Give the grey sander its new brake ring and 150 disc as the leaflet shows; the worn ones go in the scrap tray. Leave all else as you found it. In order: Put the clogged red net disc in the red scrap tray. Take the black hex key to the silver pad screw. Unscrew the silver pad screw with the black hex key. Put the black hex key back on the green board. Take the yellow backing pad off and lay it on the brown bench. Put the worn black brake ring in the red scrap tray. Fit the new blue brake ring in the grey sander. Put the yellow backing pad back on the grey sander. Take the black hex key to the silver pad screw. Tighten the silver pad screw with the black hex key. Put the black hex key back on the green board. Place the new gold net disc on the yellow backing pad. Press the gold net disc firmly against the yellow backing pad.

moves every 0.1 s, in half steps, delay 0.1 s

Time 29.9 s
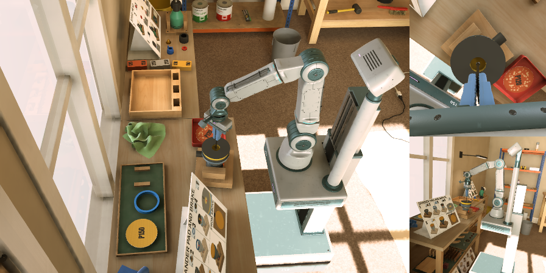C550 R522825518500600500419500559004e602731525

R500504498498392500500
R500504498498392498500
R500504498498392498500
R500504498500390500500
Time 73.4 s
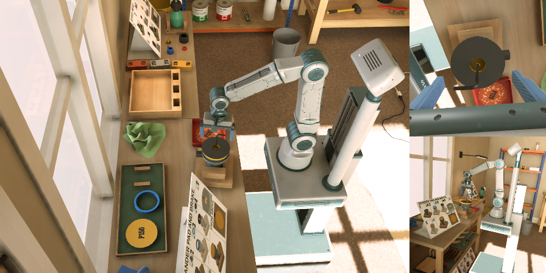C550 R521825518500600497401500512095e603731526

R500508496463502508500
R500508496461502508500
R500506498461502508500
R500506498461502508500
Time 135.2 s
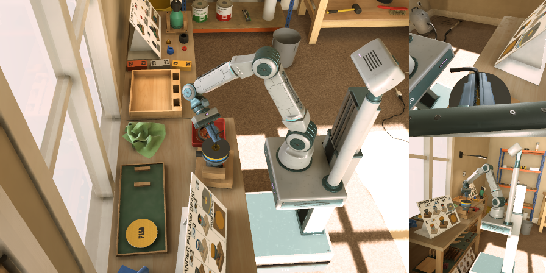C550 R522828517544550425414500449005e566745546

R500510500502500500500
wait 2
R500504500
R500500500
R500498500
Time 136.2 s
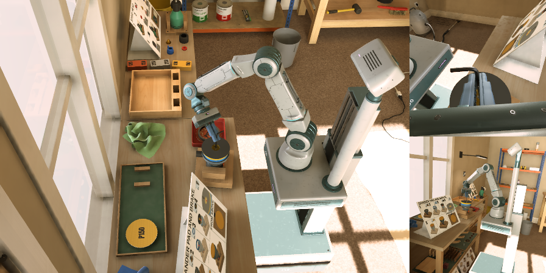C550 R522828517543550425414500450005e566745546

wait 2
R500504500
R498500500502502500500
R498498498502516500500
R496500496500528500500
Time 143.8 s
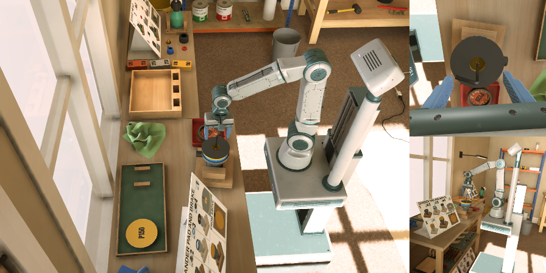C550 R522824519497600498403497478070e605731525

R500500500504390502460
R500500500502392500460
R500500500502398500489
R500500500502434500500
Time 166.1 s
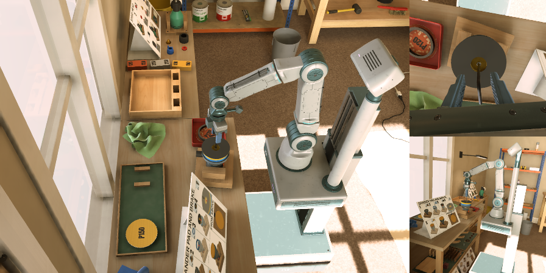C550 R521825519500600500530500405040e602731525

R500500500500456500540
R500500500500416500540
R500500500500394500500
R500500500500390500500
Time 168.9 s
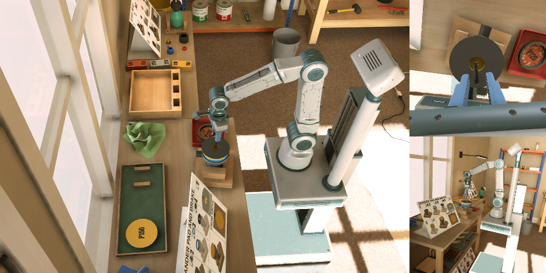C550 R521825519500600501470499595026e602731525

hold
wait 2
R500502502
R500504502500508502500
R500504502500544502500
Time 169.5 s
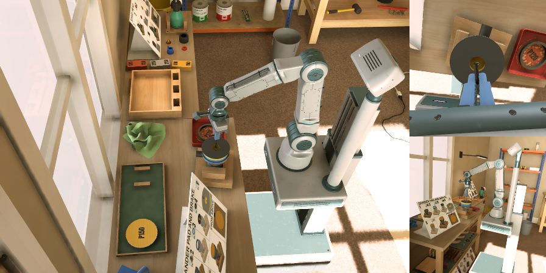C550 R521825519501600501470500595004e602731525

R500504502500584502500
R500504502500606502500
R498504502500612502500
R498504502502614502500
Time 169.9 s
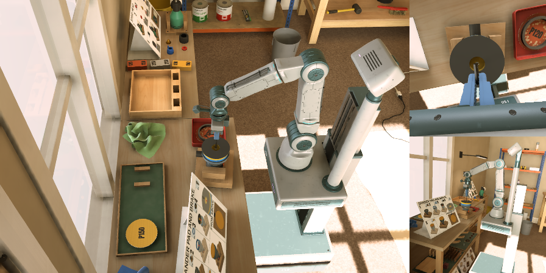C550 R521825519500600500517500599004e603731526

R498504502502614500500
R500504502502612500500
R500504502500612502500
R500504502502614502500
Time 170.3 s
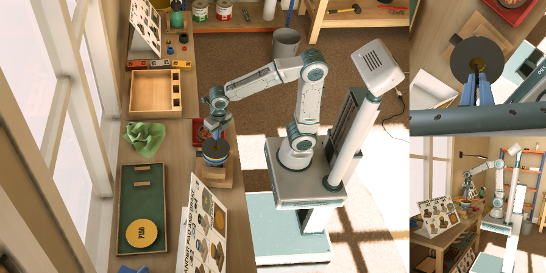C550 R521825519501600500581500558004e602731526

R500504502502614502500
R498504500502614500500
R498504500500614500500
R498504500500614502500
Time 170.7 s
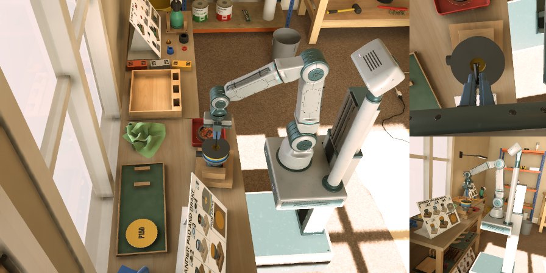C550 R521825519500600500599500483004e603731526

R500504500502612502500
R500504500502612502500
R498504500500606502500
R498504502500570502500
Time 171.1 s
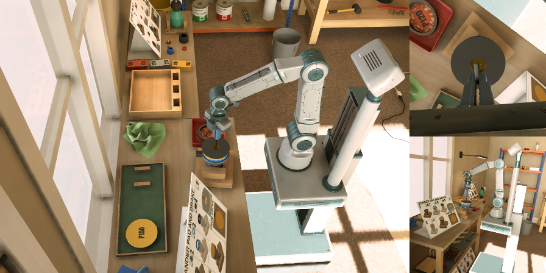C550 R522825519501600500558500419004e602731525

hold
R498504500502506502500
hold
hold
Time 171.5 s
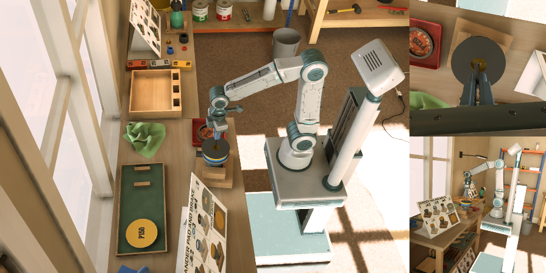C550 R522825519501600500531500405004e602731526

R498504500500500500536
hold
hold
R500500500
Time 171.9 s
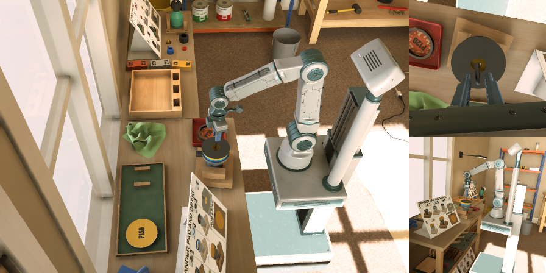C550 R521825519501600500530500405037e602731525

R500498500500494502540
R498500500500456502540
R500500500500416500540
R500500500500394500500
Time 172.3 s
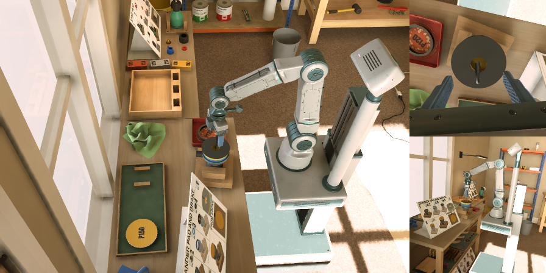C550 R521825519500600500540500409080e603731526

R500500500500390500500
R500500500500388500500
R500500500500388498500
R500500500500388498500
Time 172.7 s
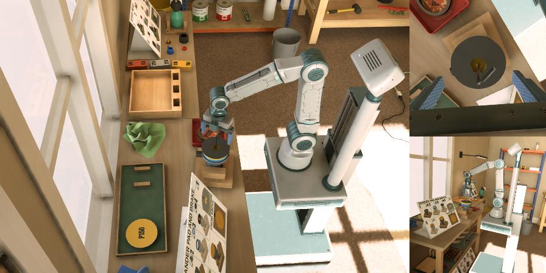C550 R521825519500600500592500462110e603731526

R500500500500396500500
R500500500500432500500
R500500500500472500500
hold
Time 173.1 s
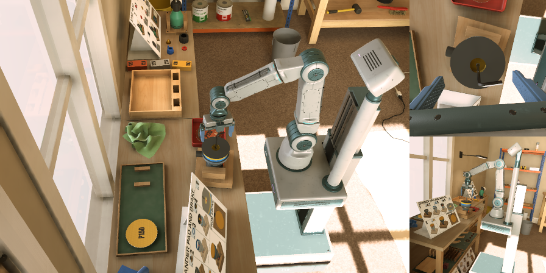C550 R521825519500600500596500528110e603731526

hold
R502498500500500502500
R504496500499494506500
R504496500500458504500
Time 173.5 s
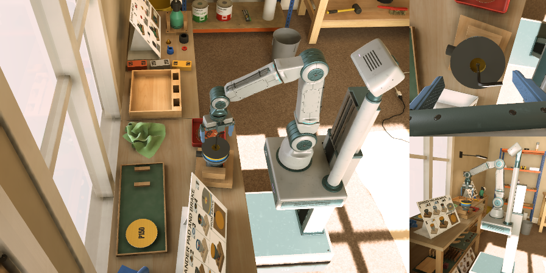C550 R521825519500600500595500530110e603731526

R502498500502416502460
R498500500502392500500
R500500500504388500460
R502500500504390500463
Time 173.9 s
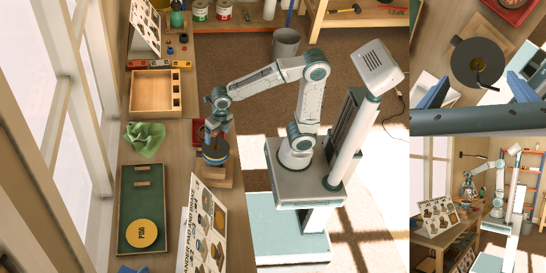C550 R522825519497600500570502571077e605731526

R500500500504390498460
R500500500502388498486
R500500500502394498500
R500500500502432500500
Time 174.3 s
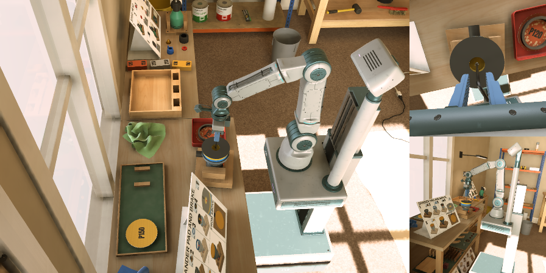C550 R522825519497600500500500600026e605731526

R500500500502472500500
hold
R500500502500500500474
hold
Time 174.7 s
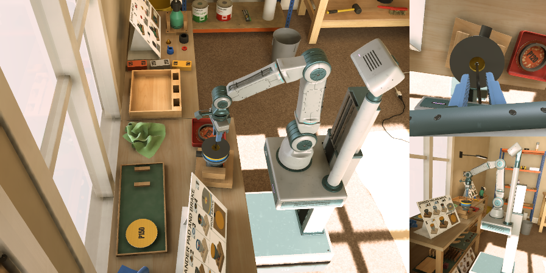C550 R522825519497600500469499595026e605731526

R500500502
hold
hold
R498502500500500498500
R496504500501508494500
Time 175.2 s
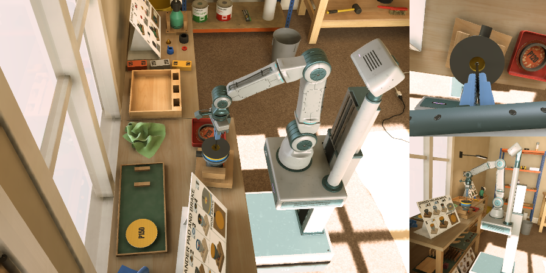C550 R522825519497600499470500595004e605731526

R496504500501544494500
R498504500502584498500
R500504500502608502500
R500504502500612502500
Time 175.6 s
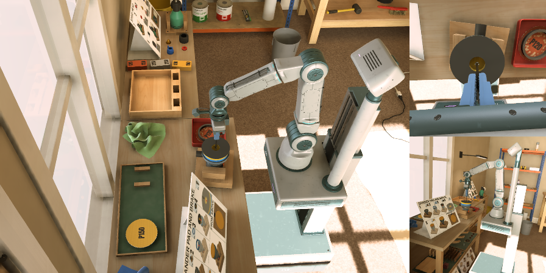C550 R521825519501600500488500599004e602731525

R498504502500612502500
R498504502500614502500
R498504502502614502500
R500504502502614502500
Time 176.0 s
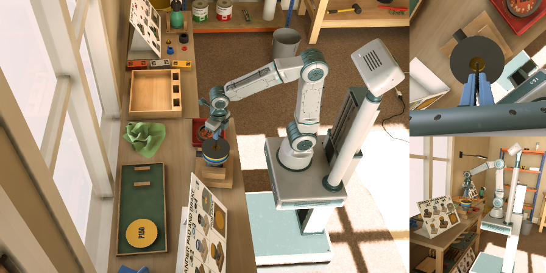C550 R521825519500600500569500573004e602731525

R498504502502612500500
R498504502500614502500
R498504502500614502500
R500504502502614502500
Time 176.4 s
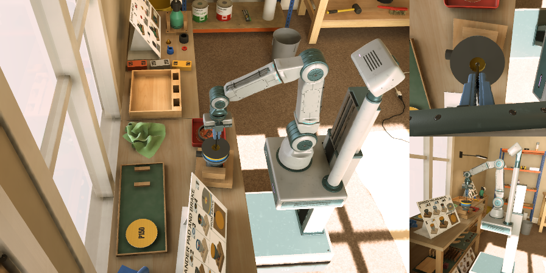C550 R521825519501600500600499503004e602731525

R500504502502612500500
R500504502502612500500
R500504502502614502500
R498504502502606502500
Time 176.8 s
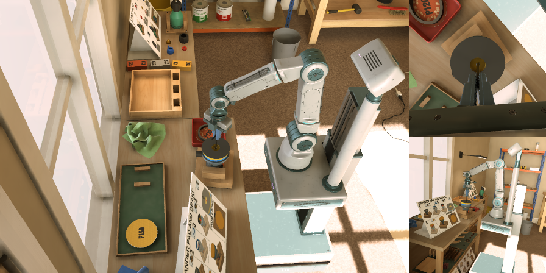C550 R521825519501600500573499432004e602731525

R498504502502570502500
hold
hold
R498504502500502502500
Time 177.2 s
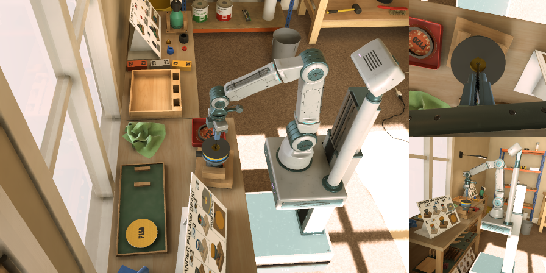C550 R521825519501600500531500405004e602731525

hold
hold
R498504500502500502536
hold
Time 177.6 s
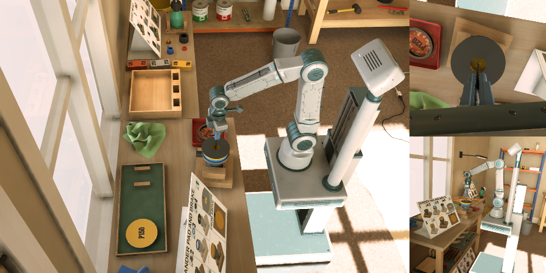C550 R521825519501600499530499405004e602731526

hold
hold
R500500500500492500540
R500500500500456500540
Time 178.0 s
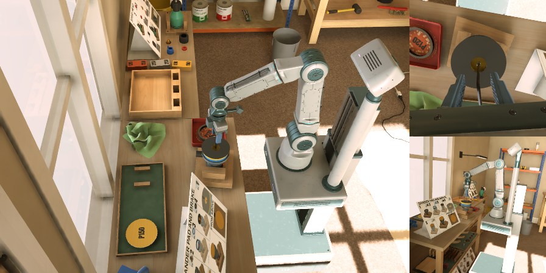C550 R521826519500600500530500405040e603731525

R500500500500416500540
R500500500500394500500
R500500500500390498500
R500500500500388498500
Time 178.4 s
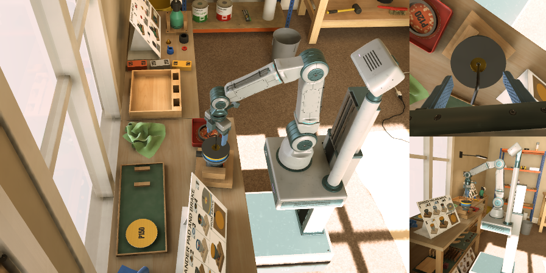C550 R521826519500600500571500429080e603731525

R500500500500388500500
R500500502500388500500
R500500502500396500500
R500500500500432498500
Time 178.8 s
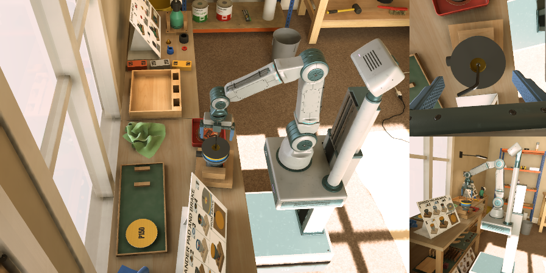C550 R521826519500600500600500500110e603731525

R500500500500472500500
hold
hold
R500498500500502498500
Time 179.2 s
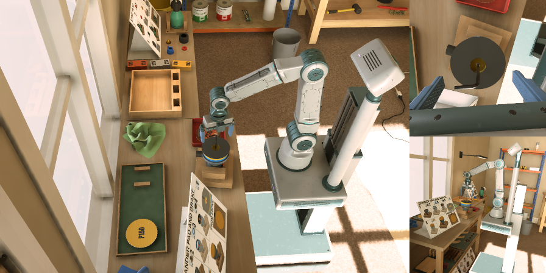C550 R521826519500600500595500531110e603731525

R498496500500494498500
R498496500500456498500
R500498500500416498460
R502500500500394498500
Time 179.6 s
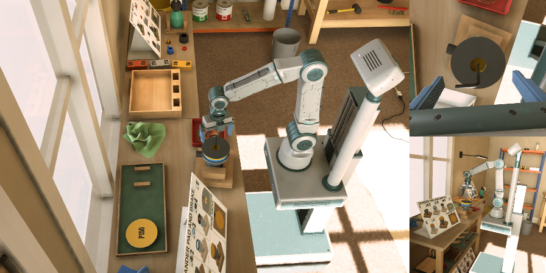C550 R521825519501600500591499541110e602731525

R500500500498390498460
R500500500498388498469
R500500500498388500464
R500500500498388500500
